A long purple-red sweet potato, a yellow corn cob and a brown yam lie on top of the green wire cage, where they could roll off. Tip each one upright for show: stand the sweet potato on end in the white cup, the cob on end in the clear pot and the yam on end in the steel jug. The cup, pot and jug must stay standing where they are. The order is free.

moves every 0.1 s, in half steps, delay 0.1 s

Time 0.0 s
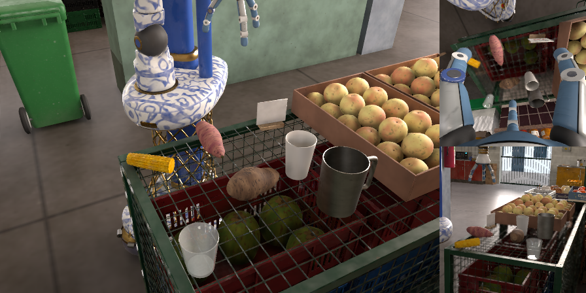C536 R505584502500600500596500472142t500418647i571541647m429541647e446530558

hold
R495506498t500506500i495497500m505497500
R486516499500498500500t500512500i490494500m510494500
R475534495500488500500t500511500i490494500m510494500
R463558495497474499500t500509499i491495499m509495499
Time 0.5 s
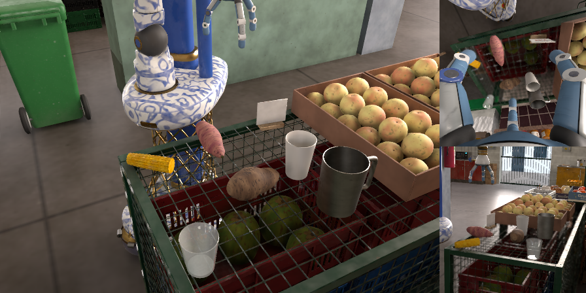C536 R503586502500600500596500474129t500427647i563536647m437536647e445530558

R458576493497458499500t500506500i491495500m509495500
R456586494497444499500t500505500i490495500m510495500
R459592495496436500500t500506500i490494500m510494500
R461594496496434500500t500507500i491495500m509495500
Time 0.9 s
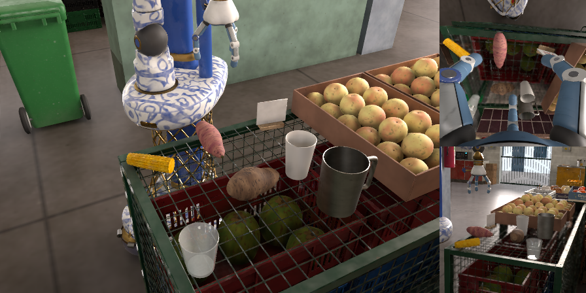C536 R495602501501600498600499507106t500436647i552530647m448530647e441529562

R464594497496434500500t500508500i496498500m504498500
R466594496496434500500t500508500i497498500m503498500
R468596495495434503500t500499500
R468596495495436503500t500505500i486492498m514492498
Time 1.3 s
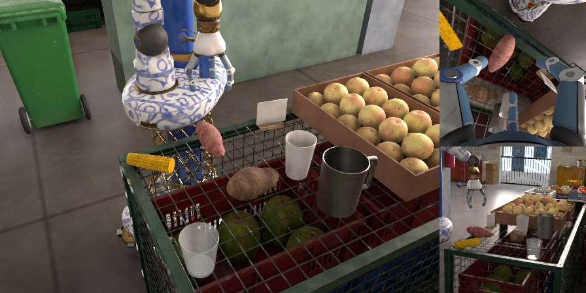C536 R487623500502600496585500552090t500445647i545526647m455526647e440529562

R473590496495446503500t500501500i499499500m501499500
R478578498496460500500t500504500
R486558499497476499500t500502500
R493538499i503502500m497502500
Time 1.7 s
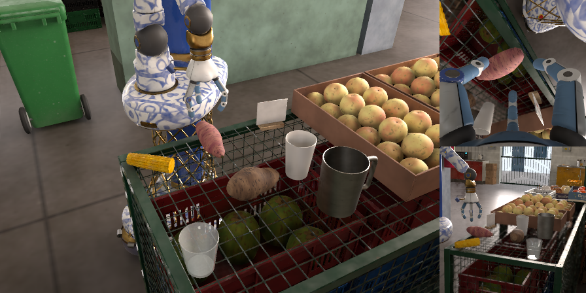C536 R482641499503600494562503578084t500447647i542524647m458524647e443530557

R497520499
hold
hold
R500502500
R500510500
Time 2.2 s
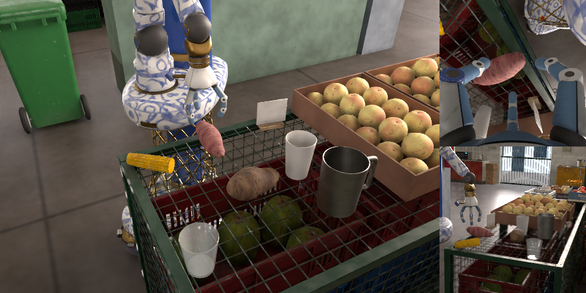C536 R482645499503600494561503580086t500448647i544525647m456525647e445530555

R498522501
R498538501
R499548498499498503500
R499548498
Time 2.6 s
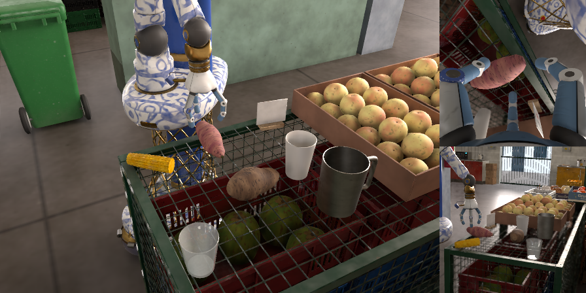C536 R481649499503600494561503579086t500448647i544526647m456526647e447531552

R500540500500500500500
R498528501
R500516500
R500508500
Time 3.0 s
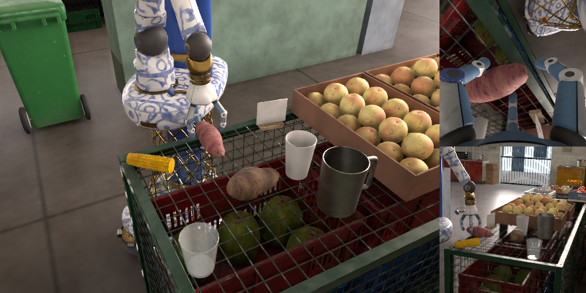C536 R481658498502600494560504580086t500448647i544526647m456526647e451533546

hold
hold
R500498500
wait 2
Rt500505500i495497500m505497500
Rt500511500i490494500m510494500
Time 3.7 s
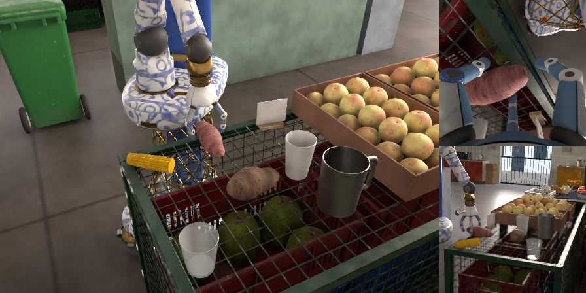C536 R481659498502600494560504580086t500448647i544526647m456526647e451533545

Rt500512500i490494500m510494500
Rt500512500i490494500m510494500
Rt500503499i496498499m505497499
Rt500511496i487492495m516490495
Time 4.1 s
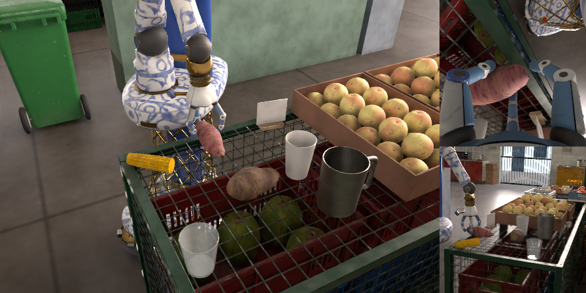C536 R481659498502600494560504580065t500459647i534520647m464522647e451533545

Rt500520494i478487491m526483490
Rt500523493i477487490m528482488
Ri480489492m524482489
Ri487494495m521482490
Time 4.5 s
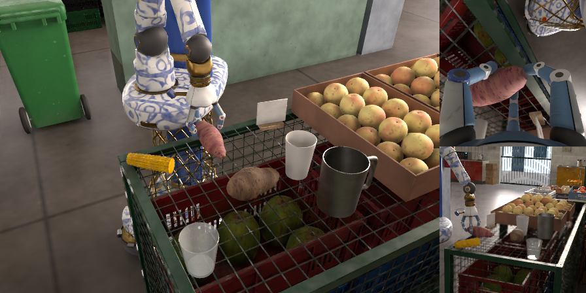C536 R481659498502600494560504580050t500463646i524513643m471521646e451533545

Ri491496498m519481491
Rm519480490
hold
Rm518479490
hold
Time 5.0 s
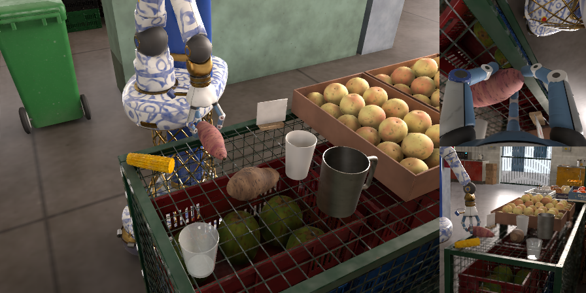C536 R481659498502600494560503580047t500464646i521512643m472520645e451533545

R500496500
Rm518478489
hold
hold
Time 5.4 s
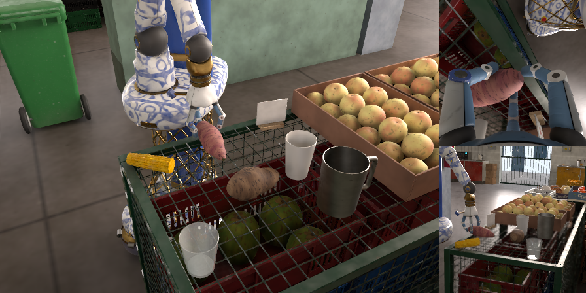C536 R481659498502600494560503580047t500464646i520512642m471519645e451533545

R500488500
R500476500t500520493i494496498m518477489
R504458498500502500500
R510440493503506501500
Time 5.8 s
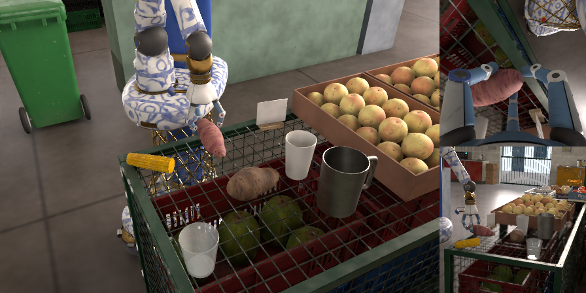C536 R481656498502600494560503580047t500464646i520512642m470518645e450533546

R518424488511516503500i496498499m518476489
R526418481519528506500i493496496m518478489
R534422475529540507500
R537428471535546506500e536518453
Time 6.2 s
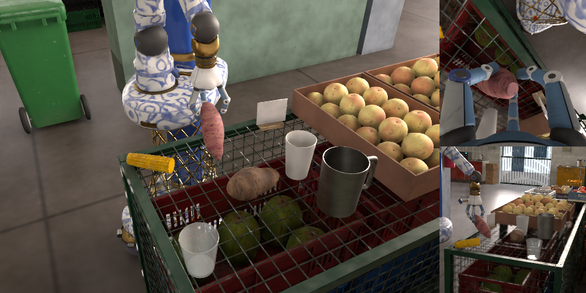C536 R486640496499600504571498570040t500464645i512507639m471518645e448532550

R539434467540550503500t500520493i499500500m517478490
R541438466540552499500
R542440464538554495500
R543444465539552492500
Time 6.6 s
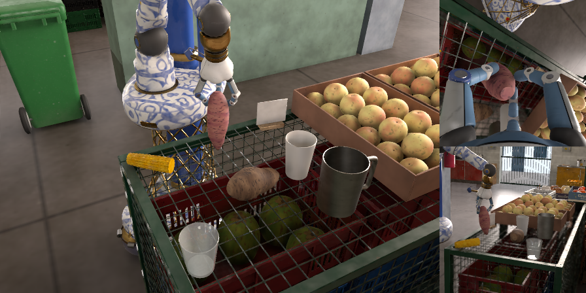C536 R494626490504595532592484537037t500465645i510506638m471518645e455536538

R544448465539550488500
R546452464537550484500
R546454464533552482500
R544456465532552478500
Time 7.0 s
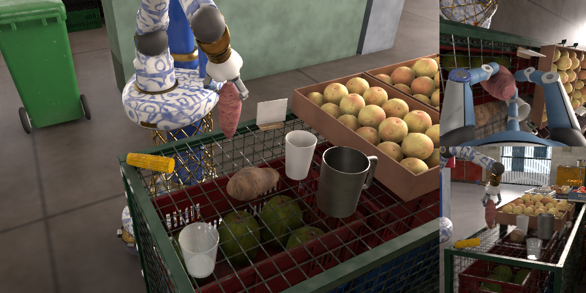C536 R505615483526582551596472496037t500465645i510506638m471518645e458543526

R546460464530550475500
R547462465526548472500i501500500m516478490
R548466467525548471500
R548468467522548470500
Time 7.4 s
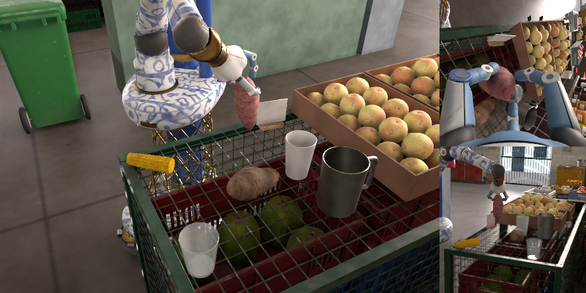C536 R515607476557564551582461457038t500465645i510506638m471518645e456547519

R549472464520548469500
R550474466517548468500
R552478470511548467500
R553482467510548467500e497486520
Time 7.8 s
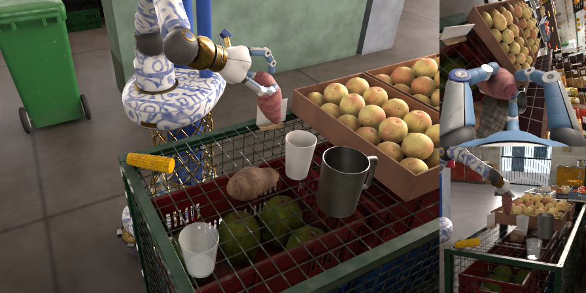C536 R527600468584542535553454428038t500465645i511506638m471517645e453546519

R558484464508544468500e505494513
R563488461505540472500e511500503
R558494464503530480500
R549500469501518488500
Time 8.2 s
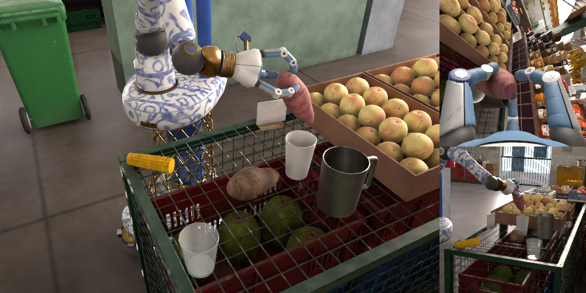C536 R540596459597521510519451415038t500465645i511506638m471517645e453545521

R536502478499510494500t500521492m516478490
R523504488
R510500497
hold
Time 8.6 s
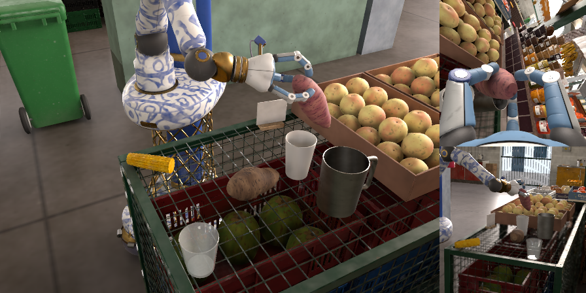C536 R546597455598517504512450414038t500465645i511506638m470517645e456548518

R500500500
hold
hold
R494498501499500503500
R488496499499500507500
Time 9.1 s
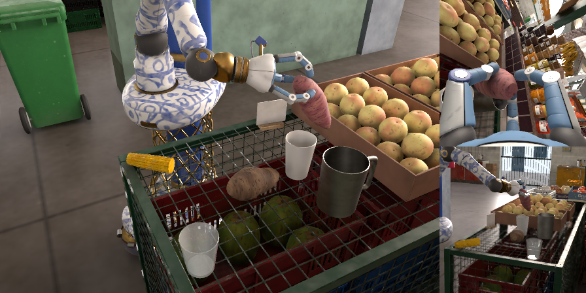C536 R546597455598517504512450414038t500465645i511506638m469517645e456548518

R493490499499500523500
R503484501499498539500
R515486503497498549500
R523494501495500550500
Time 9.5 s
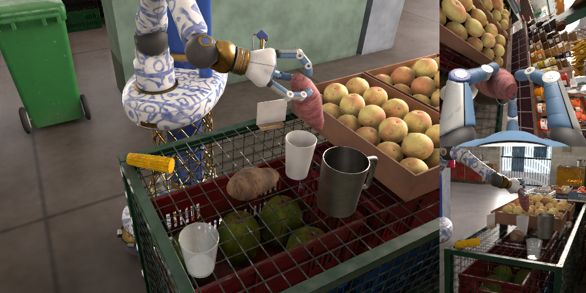C536 R545596455594533505521452415039t500465645i511506638m469517645e457545521

R527508499496502548500
R524522498496502543500t500519493m518479490
R516536500497500529500
R510548501499500514500
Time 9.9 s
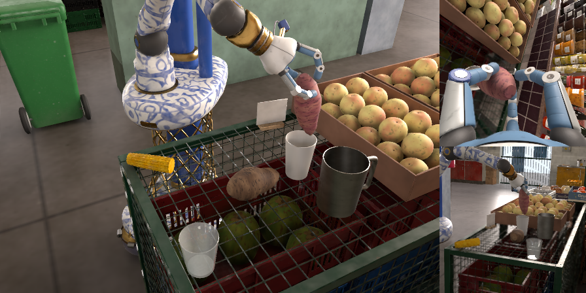C536 R550598455578563503536460416039t500465645i511506638m469517645e464546524

R503556501
R501562502
R498564501e511512492
R498562501
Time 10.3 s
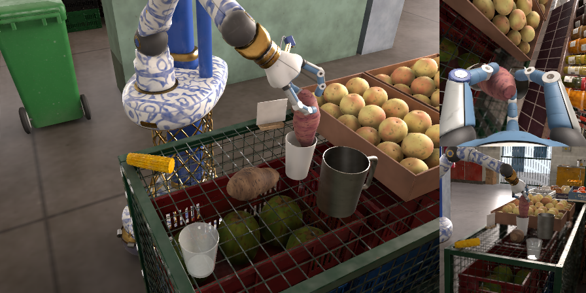C536 R551610455574567503538461416039t500465645i511506638m469517645e467549522

R498560501
R498556501
R498546501
R498532501
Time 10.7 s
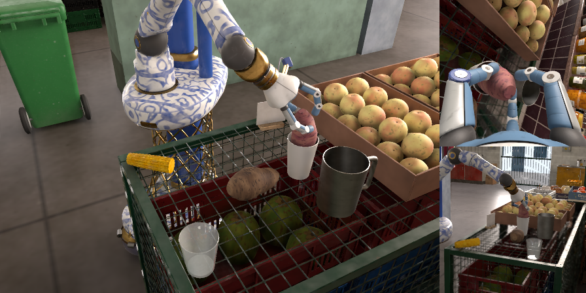C536 R551623455574567503538461416039t500465645i511506638m469517645e469552520

R498516501
R498508501
hold
hold
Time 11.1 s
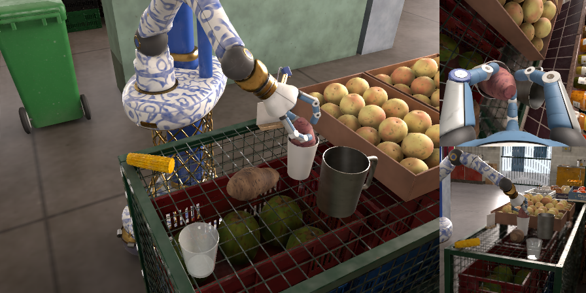C536 R551628455574567503538461416039t500465645i511506638m469517645e469553518

Rt500514496m516487494
R500500500t500505499m505494499
Rt500499500m499500500
Rt500499500i501501500m498499500
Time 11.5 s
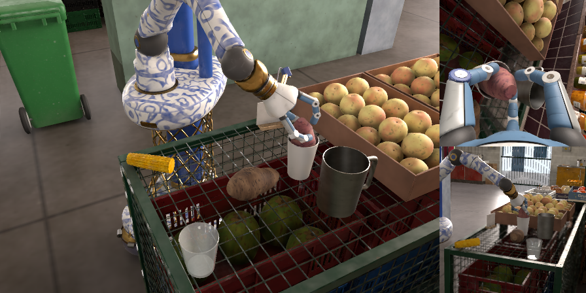C536 R551628455574567503538461416039t500465645i511506638m470519645e469553518

Rt500498500i502501501m498499500
Rt500498500i503502501m498500500
Rt500494500i509505502m495502500
Rt500492501i517510506m493503501
Rt500494501i519511506
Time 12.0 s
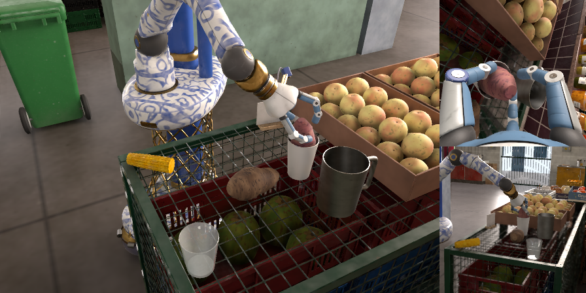C536 R551628455574567503538461416051t500459645i517510640m465520646e469553518

Rt500499501i515509505m498501501
Rt500502500i509505502m501499500
Rt500502500i505503501m502499500
hold
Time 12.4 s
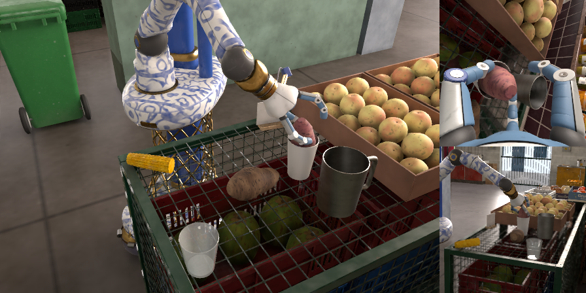C536 R551628455574567503538461416068t500457646i534520646m462522646e469553518

hold
R497494499t500494500i507504500m495503500
R496484500t500489500i511506500m490506500
R491466500
R483450498
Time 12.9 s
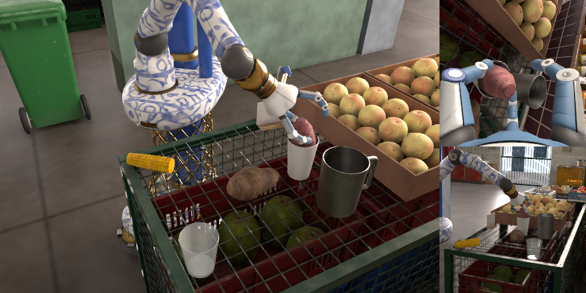C536 R551628455574567503538461416074t500454646i539523646m461523647e469553519

R464440488503502505500
R443444474508506511500
R423468460515512524500
R413498449521518534500
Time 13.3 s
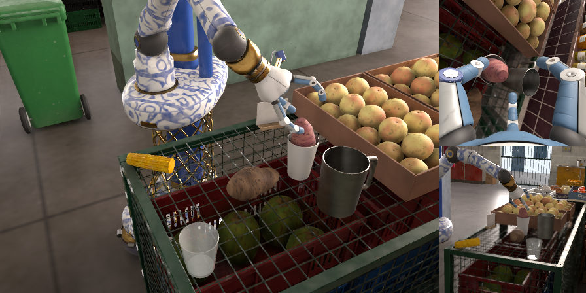C536 R544616452571570503538465414091t500447646i546527646m453527646e466549521

R413522445523524542500
R415536444522526545500
R419548446518528545500
R421558447516530546500
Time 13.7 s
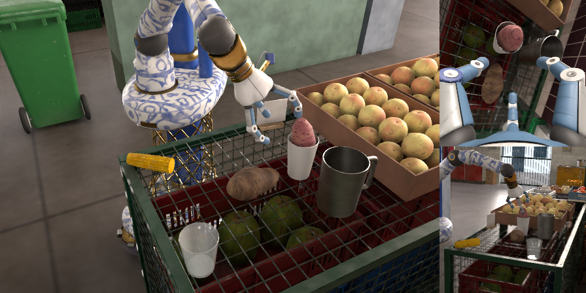C536 R525619441550586505530488405091t500447646i546527646m453527646e468555515

R427566453513530545500
R433574457512530543500
R446572468507524535500e522566465
R460566476503516523500e517550477
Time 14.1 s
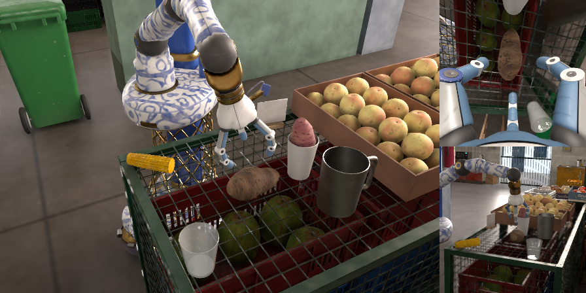C536 R509632431522597507510505401091t500447646i546527646m453527646e472569505

R476548486501508511500
R485532490500502504500
hold
R500504500
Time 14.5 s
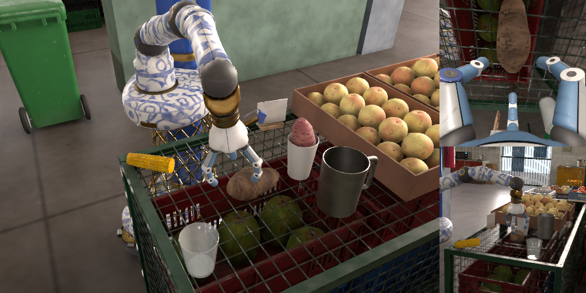C536 R502643427512599507502507400091t500447646i546527646m453527646e473577501

hold
hold
R502508499
R502520499
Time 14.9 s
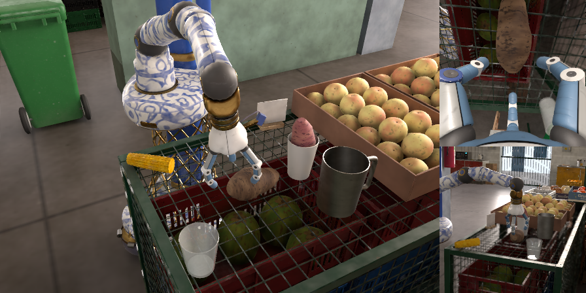C536 R502644427512599507502507400091t500447646i546527646m453527646e474577501

R500538500500502500500
R500548500
R500548500
R500542500
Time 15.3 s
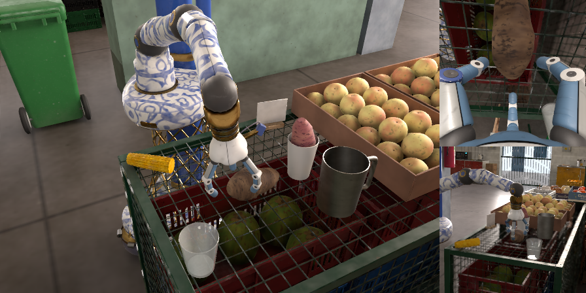C536 R503652427512599507501507400091t500447646i546527646m453527646e474579501

R500526500
R500516500
hold
R498502501
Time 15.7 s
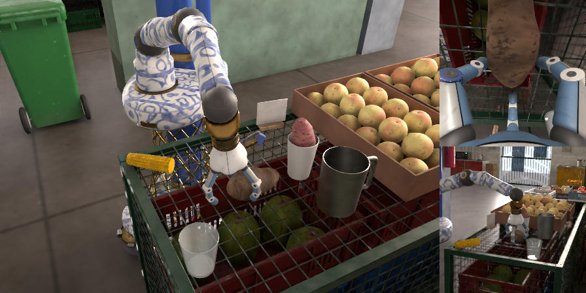C536 R503657427512599507501507400091t500447646i546527646m453527646e475581500

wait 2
Rt500504500i497498500m503498500
Rt500509500i492496500m507496500
Rt500513500i489494500m511494500
Rt500512500i489494500m510494500
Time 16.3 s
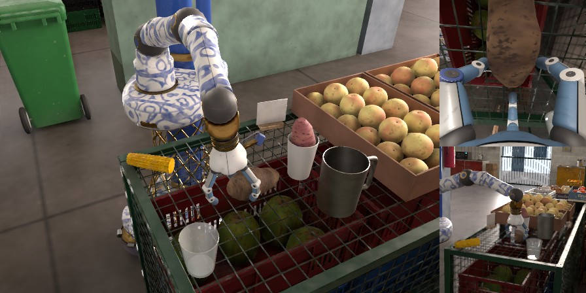C536 R503657427512599507501507400084t500450646i544525646m456526646e475581500

Rt500500501i500499500
Rt500506499i490492498m507496498
Rt500515497i480485495m515491496
Rt500522494i472481491m522488492
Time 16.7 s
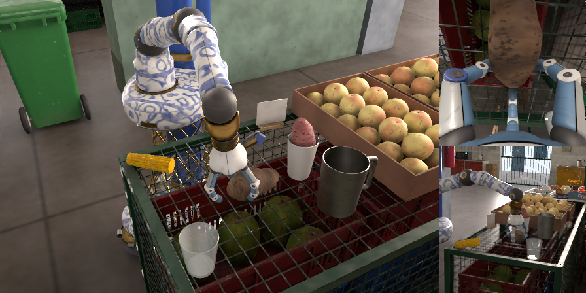C536 R503657427512599507501507400072t500454647i540525647m466520646e475581500

Rt500522494i476481492m517490494
Rt500527493i476476490m513493495
Ri478474491m509495497
Ri478473490
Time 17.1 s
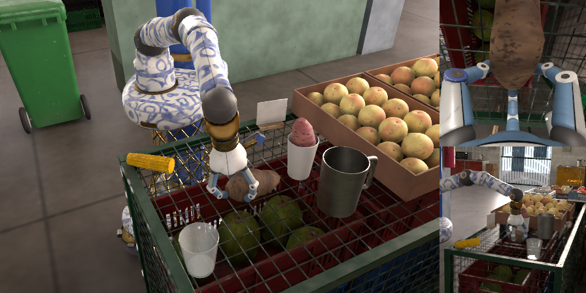C536 R503657427512599507501507400056t500457646i533527646m481511642e475581500

hold
Rt500524494i478472490m494504500
Rm495503499
Rm495503498
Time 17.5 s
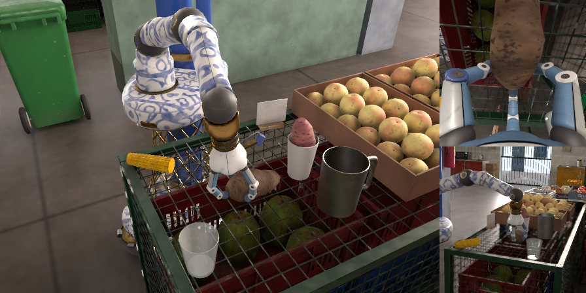C536 R503657427512599507501507400057t500458646i533527646m479513642e475581500

Rm494503499
Rt500524493m492504500
Rm493504501
hold
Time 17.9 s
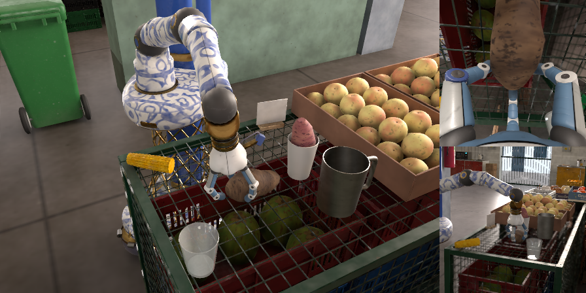C536 R503657427512599507501507400063t500458646i533527646m471517641e475581500

hold
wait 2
R503492501500494500500
R507482501499484503500
R513468502497472506500
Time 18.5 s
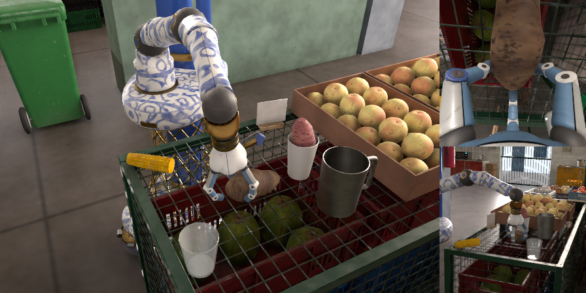C536 R503657427512599507503507400065t500458646i533527646m469519641e475581500

R516456505491462512500
R520448507479460520500
R522448506470462528500
R524448510462466534500
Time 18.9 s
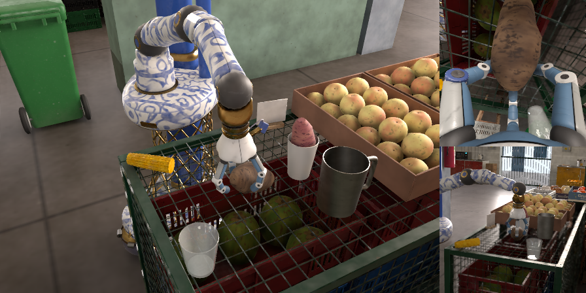C536 R505649427502600501526501403064t500458646i532528646m469519641e479578504

R519452510457468535500
R518454513454468532500e556448604
R517456514452470528500
R517458514450470525500
